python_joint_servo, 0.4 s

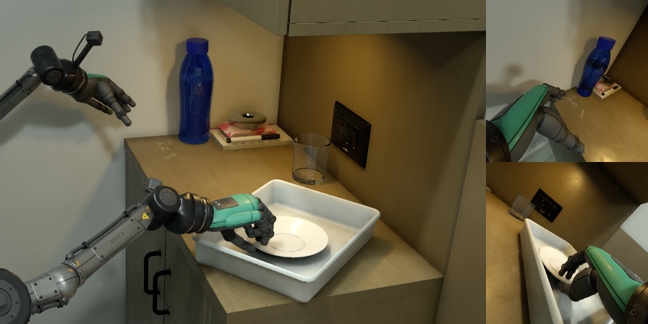R joints 38 35 -41 98 -6 -41 53, 661 -148 810, 55 6 -83, 83 9 56, 8, tips 14 29 124, 25 52 124, 7 53 123, -10 43 56, -22 41 51. L joints 13 13 0 133 -16 -88 91, 527 299 899, 68 -20 -70, -26 -96 3, 96, tips 15 12 123, 21 -106 124, 4 -106 125, -13 -107 122, -28 -104 102. Torso joints 194. Camera 203 -1184 1443, 34 85 -39, 93 -35 6
right.servo_j([0.668, 0.606, -0.716, 1.718, -0.111, -0.724, 0.932])
right.gripper.move(0.008)
right.move_thumb(0.014, 0.029, 0.124)
right.move_index(0.025, 0.052, 0.124)
right.move_middle(0.007, 0.053, 0.123)
right.move_ring(-0.010, 0.043, 0.056)
right.move_little(-0.022, 0.041, 0.051)
left.servo_j([0.222, 0.235, -0.007, 2.316, -0.273, -1.535, 1.585])
left.gripper.move(0.096)
left.move_thumb(0.015, 0.012, 0.123)
left.move_index(0.021, -0.106, 0.124)
left.move_middle(0.004, -0.106, 0.125)
left.move_ring(-0.013, -0.107, 0.122)
left.move_little(-0.028, -0.104, 0.102)
torso.move(0.194)

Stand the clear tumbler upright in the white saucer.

right.servo_j([0.662, 0.628, -0.702, 1.774, -0.111, -0.746, 0.935])
right.gripper.move(0.039)
right.move_thumb(0.015, 0.019, 0.124)
right.move_index(0.024, 0.072, 0.125)
right.move_middle(0.007, 0.072, 0.125)
right.move_ring(-0.010, 0.041, 0.063)
right.move_little(-0.021, 0.040, 0.056)
left.servo_j([0.457, 0.220, -0.239, 2.015, -0.423, -1.435, 1.841])
